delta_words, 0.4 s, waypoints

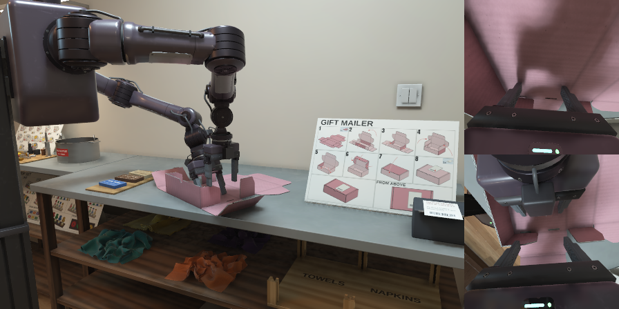R -39 296 1094, -2 100 -1, 80 2 60, 89. L -74 358 1148, 28 88 -37, 79 0 61, 80. Base. Camera 378, 0 19 98, 100 2 0

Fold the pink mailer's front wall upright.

R left 2 down 9 near 3 tipright 1 open 1 L left 60 up 79 away 22 tipaway 11 tipleft 9 close 46 B500500500
